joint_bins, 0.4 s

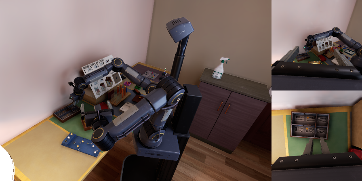R joints 5 64 39 67 -75 68 70, 656 -109 975, 30 -13 -94, -39 -92 0, 22. L joints 26 -2 -15 107 64 98 61, 369 267 1294, 41 -91 -7, -91 -41 0, 110. Torso joints 586. Base. Camera 176 847 1779, 1 -84 -54, -99 -8 10

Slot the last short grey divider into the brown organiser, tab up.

145 88 149 205 133 118 123 51 128 128 128 128 128 128 128 255 128 128 128 128
